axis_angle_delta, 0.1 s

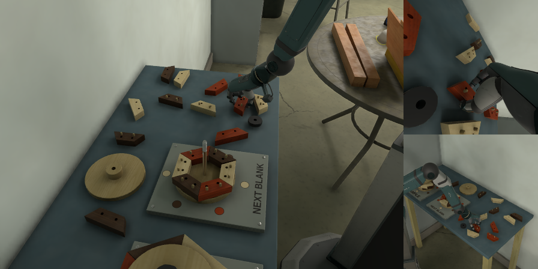R 77 -578 19, -27 -12 -96, 39 -92 0, 20, tips 14 22 124, 15 69 126, 7 44 71. Base. Camera 753 -53 631, -51 -55 -66, -72 69 -1

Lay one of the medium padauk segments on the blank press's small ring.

position: 0.3 0.0 0.0; rotation: 0.17 -0.59 -0.79 17.5; gripper: 0.5; thumb: 0.1 0.2 -0.1; index: 0.0 -0.2 -0.1; middle: 0.0 0.0 0.0
base: 0.0 0.0 0.0
